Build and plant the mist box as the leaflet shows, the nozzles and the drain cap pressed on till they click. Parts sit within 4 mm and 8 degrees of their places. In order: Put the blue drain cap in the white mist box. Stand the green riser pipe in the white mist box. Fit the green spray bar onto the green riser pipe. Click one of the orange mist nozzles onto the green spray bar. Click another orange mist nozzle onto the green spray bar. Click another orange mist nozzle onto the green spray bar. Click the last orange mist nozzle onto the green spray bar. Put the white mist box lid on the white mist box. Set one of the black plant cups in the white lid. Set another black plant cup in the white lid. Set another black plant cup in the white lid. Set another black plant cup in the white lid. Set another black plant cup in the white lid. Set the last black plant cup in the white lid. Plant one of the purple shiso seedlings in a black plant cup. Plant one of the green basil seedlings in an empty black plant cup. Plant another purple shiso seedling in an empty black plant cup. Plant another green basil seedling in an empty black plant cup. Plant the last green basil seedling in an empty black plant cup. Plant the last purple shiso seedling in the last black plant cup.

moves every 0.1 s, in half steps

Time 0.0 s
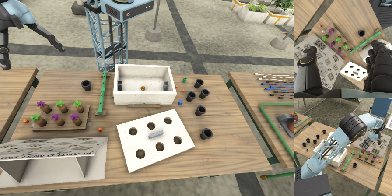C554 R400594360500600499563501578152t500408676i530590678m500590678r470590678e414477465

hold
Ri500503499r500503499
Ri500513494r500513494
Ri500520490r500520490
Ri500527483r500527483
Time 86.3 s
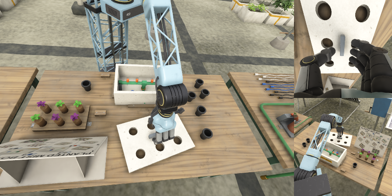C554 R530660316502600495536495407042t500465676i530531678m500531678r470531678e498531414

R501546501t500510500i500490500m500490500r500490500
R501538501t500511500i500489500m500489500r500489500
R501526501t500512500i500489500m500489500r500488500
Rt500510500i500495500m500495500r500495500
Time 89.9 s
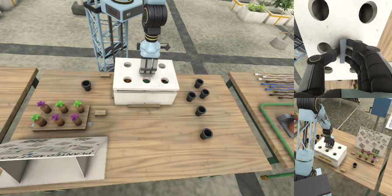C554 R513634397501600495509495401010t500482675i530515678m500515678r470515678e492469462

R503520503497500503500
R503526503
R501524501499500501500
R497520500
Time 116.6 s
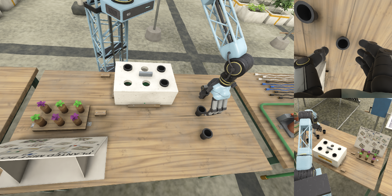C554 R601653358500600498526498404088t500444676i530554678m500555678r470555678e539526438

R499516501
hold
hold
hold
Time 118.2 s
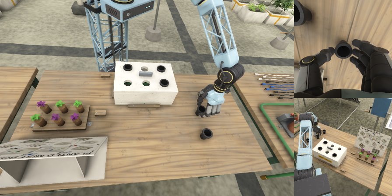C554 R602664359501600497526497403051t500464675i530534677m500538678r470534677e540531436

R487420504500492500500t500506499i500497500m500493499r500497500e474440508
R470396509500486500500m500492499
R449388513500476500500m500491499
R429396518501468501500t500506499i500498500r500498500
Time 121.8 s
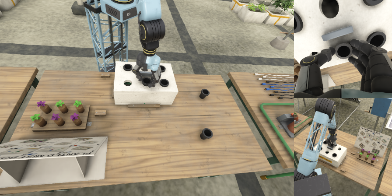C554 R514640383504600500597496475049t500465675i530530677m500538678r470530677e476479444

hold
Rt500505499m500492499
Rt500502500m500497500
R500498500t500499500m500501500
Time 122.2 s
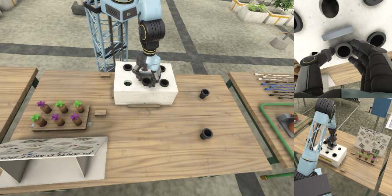C554 R514640383504600500597496475051t500465676i530530677m500539679r470530677e476479444

Ri500501500r500501500
R500498500t500499500i500502500m500501500r500502500
Rt500499500
R500496500t500497500i500504500m500503500r500504500
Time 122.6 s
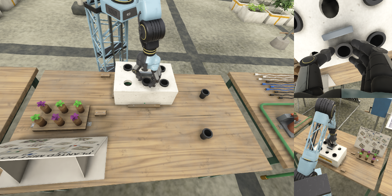C554 R514640383504600500597496475054t500463676i530531677m500540679r470532677e476479445

R501480501t500492500i500509500m500506499r500509500
R507462502t500490500i500512500m500509499r500512500
R538452505t500488500i500514501m500510500r500513501
R573458507500498500500t500488500i500513501m500510500r500513501
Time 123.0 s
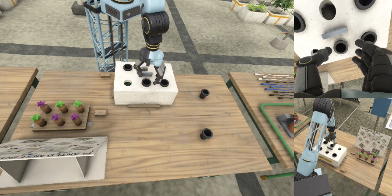C554 R518633384505600499597495475075t500452676i530545678m500550678r470545678e476476448

R607476508500494500500t500489500i500511500m500509500r500511500
R621492511500494500500i500507500m500505500
R627504511500494500500m500501500r500504500
R627510514501494501500m500499500
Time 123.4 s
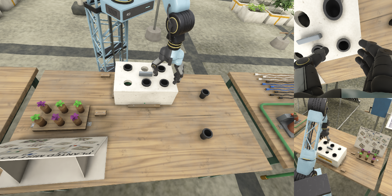C554 R543631386504600500598496479089t500444676i530554678m500556678r470554678e488478449

R628512513499494501500m500498500
R628512513499494501500
R628512513499494499500
R627512511499494499500
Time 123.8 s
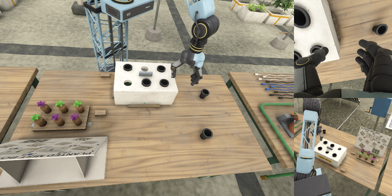C554 R569634389503600500599497483088t500444676i530554678m500555678r470554678e504484447

R626514513500492500500
R628514513500492500500
R627520514499494499500
R623526513499494499500
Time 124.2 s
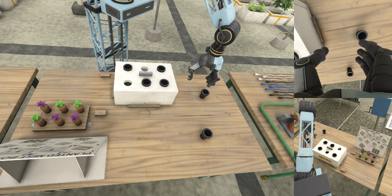C554 R595637391503600500599497488088t500444676i530554678m500555678r470554678e519494446

R617540513499494499500
R609554510499494499500
R579568508
R547570505499498499500
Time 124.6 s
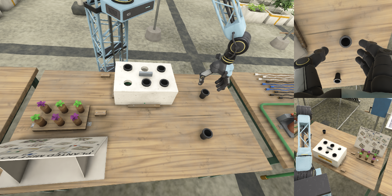C554 R615649393502600500600498491088t500444676i530554678m500555678r470554678e534509444

R516556502
R503536500
R499516499
hold
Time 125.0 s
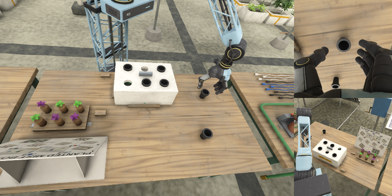C554 R616655393503600500600497492088t500444676i530554678m500555678r470554678e538515443

R499500499
hold
hold
hold
R503512503t500504500i500497500m500497500r500496500
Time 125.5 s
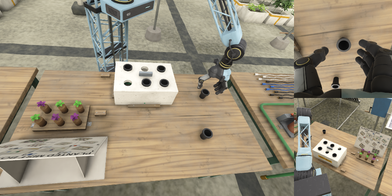C554 R616655393503600500600497492088t500444676i530554678m500555678r470554678e537515443

R504524504t500507500i500493500m500493500r500493500
R504540504t500510500i500490500m500491500r500490500
R503542503t500511500i500489500m500489500r500489500
R501536501t500512500i500489500m500489500r500489500
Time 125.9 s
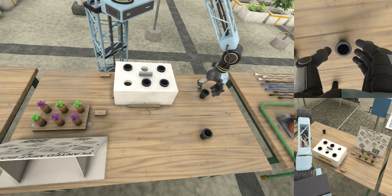C554 R617663394503600500600497492066t500454676i530543678m500544678r470543678e540519442

R501522501t500512500i500489500m500489500r500489500
R500510500t500512500i500488500m500489500r500489500
R500502500t500501500i500499500m500499500r500499500
Rt500502499i500501499m500498499r500500499
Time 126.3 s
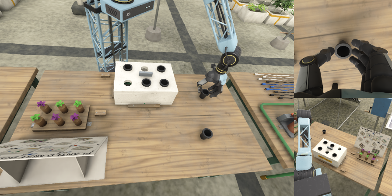C554 R617665394503600500600497492053t500462676i530534678m500538679r470534678e540521442

R500498500t500505498i500501499m500496498r500500499
R500480500t500507498i500498499
R494456500500498500500t500506499
R479426504500496500500t500506499i500497500m500493499r500498500e464444506
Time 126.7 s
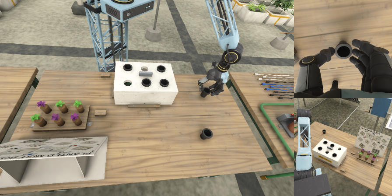C554 R616660394503600500600497492051t500464675i530533677m500538678r470534677e539518442

R457410507500492500500r500497500
R430404511500490500500i500498500m500492499
R412412515501490501500i500498500m500491499
R395428517501490501500t500506499r500499500
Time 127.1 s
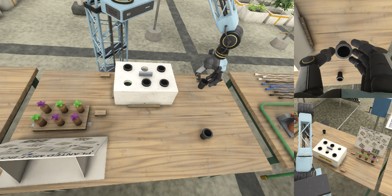C554 R602641396504600499600496499050t500464675i530531677m500538678r470531677e527501445

R389440520501490501500r500499500
R384448520501488501500
R384452520501488501500
R378460520501490501500
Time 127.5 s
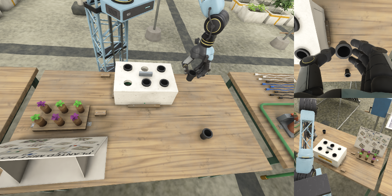C554 R578631401504600499600496507050t500465675i530530677m500538678r470530677e510484450

R378464523501490501500
R376466521503490503500
R378468520504488502500
R378470520503488500500
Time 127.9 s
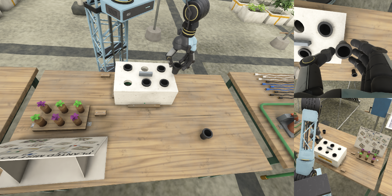C554 R553624405504600500599496515050t500465675i530530677m500538678r470530677e493473457

R376470521501490501500
R378468523501490501500
R379470521501490501500
R379478521501490501500
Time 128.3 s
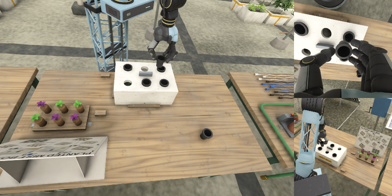C554 R528618409504600500597497522050t500465675i530530677m500538678r470530677e478463467

R386488520501490501500
R412508515
R440526510501496501500
R470536506
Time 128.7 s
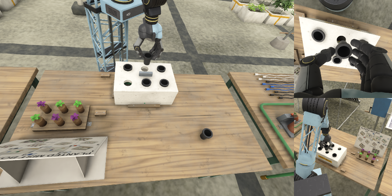C554 R512621412503600501596497527050t500465675i530530677m500538678r470530677e469460472

R490530501
R499518501
hold
hold
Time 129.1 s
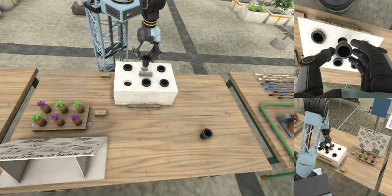C554 R511624413503600501596497527050t500465675i530530677m500538678r470530677e469462469

hold
R499514499501500499500
R497530500
R496546501500500497500
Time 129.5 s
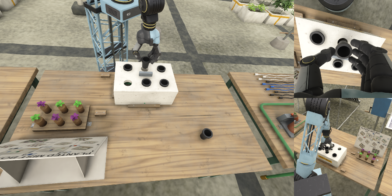C554 R511628413504600502596496527050t500465675i530530677m500538678r470530677e469463466

R496550501500500497500
R496552501
R499550499
R500540500
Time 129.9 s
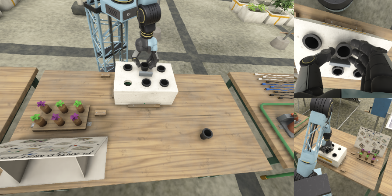C554 R511638413505600502596495526050t500465675i530530677m500538678r470530677e471468458

R501528501
hold
R500504500
hold
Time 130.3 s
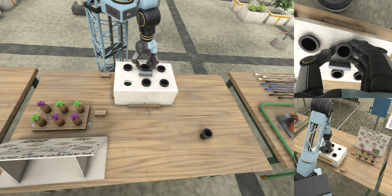C554 R511641413505600502596495527050t500465675i530530677m500538678r470530677e472470455

hold
Rt500504500m500492499
R500498500t500501500m500497500
Rt500500499m500501500
Rt500500499i500501500r500501500
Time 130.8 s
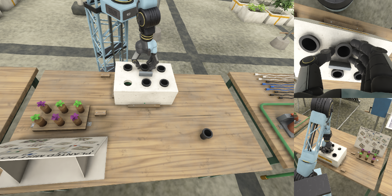C554 R511641413505600502596495527052t500464675i530530677m500539679r470530677e472470455

Rt500499500i500502500m500501500r500502500
R500496500m500501500
R500480500t500497500i500504500m500503500r500504500
R504458496t500493500i500509500m500506499r500509500
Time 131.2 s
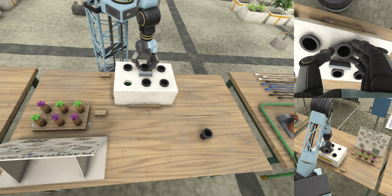C554 R511639413505600502596495526055t500462675i530532677m500541679r470532677e472470456

R520440481497502500500t500490501i500513501m500509500r500512501
R542436460494504500500t500488501i500514501m500510500r500514501e498482527
R567452434493504498500t500487501i500513501m500511500r500513501e517500500
R581476417492504500500t500489500i500511500m500509500r500511500e537518475
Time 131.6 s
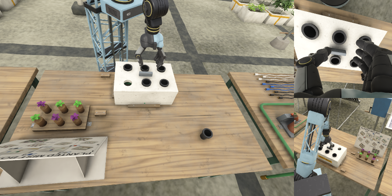C554 R518628405505600498597496525078t500450676i530548678m500552678r470548678e472466461

R590498409492504500500m500505500e552534459
R591510410492504500500m500501500
R590518412490504498500m500498500
R588522410487506498500
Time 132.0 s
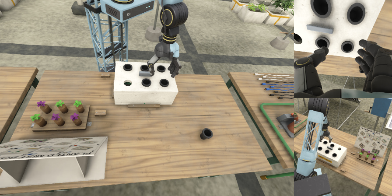C554 R536628386505600493598497522089t500444676i530554678m500556678r470554678e483474452

R590524412487506498500
R590524412487504498500
R588526410487504498500
R588526410489504497500
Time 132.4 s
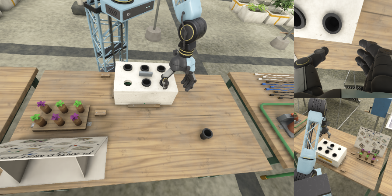C554 R554633368505599486598498518088t500443676i530554678m500555678r470554678e496486443

R588524410489504497500
R588524410487504498500
R590526412487504498500
R590526412487506498500
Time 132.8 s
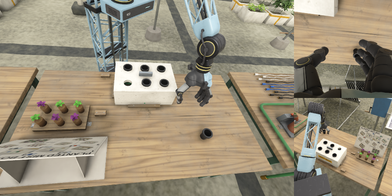C554 R572638350505598479599498515088t500443676i530554678m500555678r470554678e509501435

R588526410489506497500
R588526410487504498500
R586532413487504498500
R584536420489504497500
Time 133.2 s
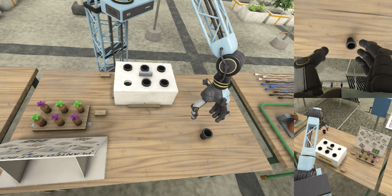C554 R590643332505596473599498512088t500443676i530554678m500555678r470554678e522521429

R565548435490502496500
R544556453
R520550475
R509536492496500498500
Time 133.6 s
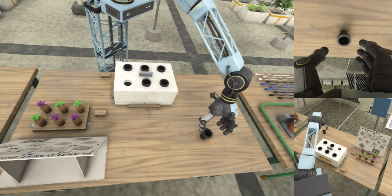C554 R600653321506595470599497511088t500443676i530554678m500555678r470554678e529541425

R501518499
R499508501
hold
hold
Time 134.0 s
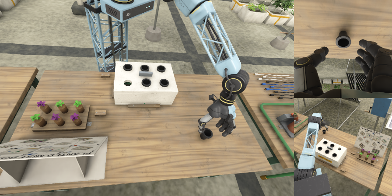C554 R600656321506595468599497511088t500443676i530554678m500555678r470554678e530541425

R501512501t500501500i500499500r500499500
R501526504t500505500i500495500m500496500r500495500
R501540504t500508500i500492500m500492500r500492500
R501542501t500511500i500490500m500490500r500489500
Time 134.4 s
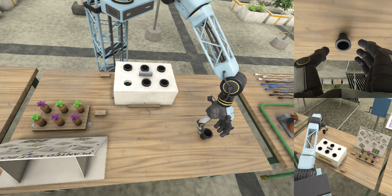C554 R601660322506595468599497511081t500447676i530550678m500551678r470550678e531544425

R500534500t500512500i500489500m500489500r500489500
R500524500t500512500i500488500m500489500r500489500
Rt500512500i500488500m500488500r500489500
Rt500512500i500488500m500488500r500489500
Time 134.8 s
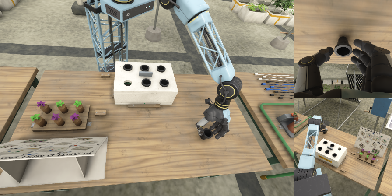C554 R601666322506595468599497510054t500460676i530537678m500538679r470537678e531548424

Rt500502500i500499500m500498500r500499500
R499496501t500503499i500501500m500498499r500501500
R496480501t500505498i500501499m500496498r500500499
R490460504t500506498i500498499m500495498e483462500
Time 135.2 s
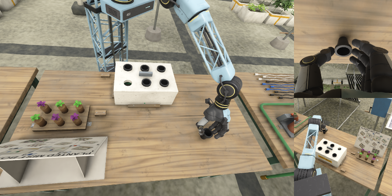C554 R600664322506595468599497511050t500463676i530533678m500537679r470533678e531546424

R466442516t500508498i500496499m500492498r500496499e465424501
R438438531t500507499e453394506
R417438543e446378516
R403446551m500491499
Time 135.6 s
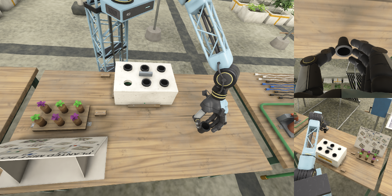C554 R590652327507594467599497511049t500465676i530530677m500537678r470530677e522527426

R393456555i500499500r500499500
R388458557m500490499
R390458558
R391460557
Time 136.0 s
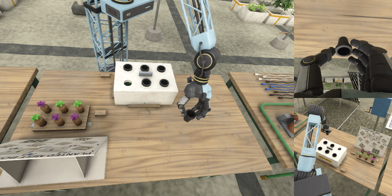C554 R568643339507594467599496511049t500465676i530529677m500537679r470529677e510504433

R391460557
R390460555
R388460557
R390460555
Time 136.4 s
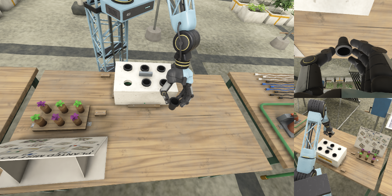C554 R546635350507594467599496511049t500465676i530529677m500537679r470529677e498487442

R391460557
R391460557
R391462557
R391462554503502500500
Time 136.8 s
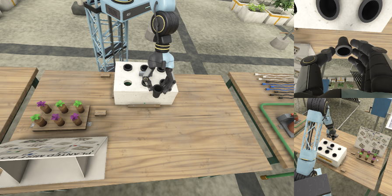C554 R524627362507594467599497511049t500465676i530529677m500537679r470529677e484474452

R391462554
R390460555
R394464557
R397472554
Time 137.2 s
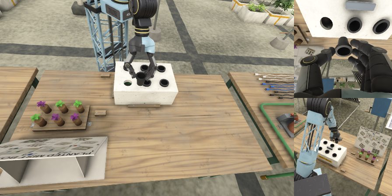C554 R502619374507594467599496511049t500465676i530529677m500537679r470529677e469464464

R414496543
R437518530
R467532518
R487532507
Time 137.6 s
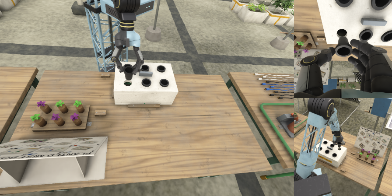C554 R488621381507594468599496510049t500465676i530529677m500537679r470529677e462462468

R499520501
R501510499
hold
hold
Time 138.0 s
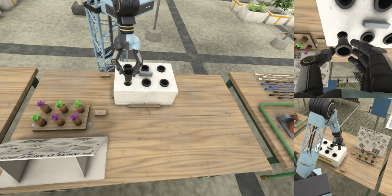C554 R488624381507595468599497510049t500465676i530529677m500537679r470529677e463464466

R496512501
R494528503500500497500t500505499m500492498
R494540503t500504499
R497540503t500503500i500501501m500493499r500501501
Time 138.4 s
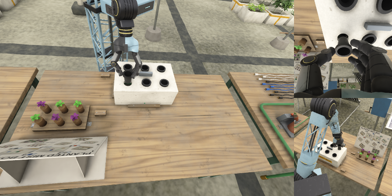C554 R487629381508595468599495510049t500465676i530529677m500537679r470529677e463466462

R501538501504500499500t500502500
R501534499510502502500m500494499
R497530494523500503500i500501500r500501500
R502522493532500505500
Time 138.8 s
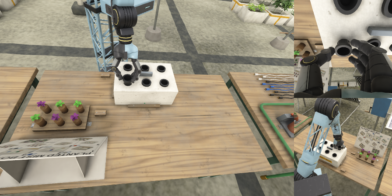C554 R487636381507597475599496510050t500464676i530530678m500537679r470530678e461471455

R500516494538500505500
R502514496535500505500
R503514497525498503500t500502499
R501514499513500502500
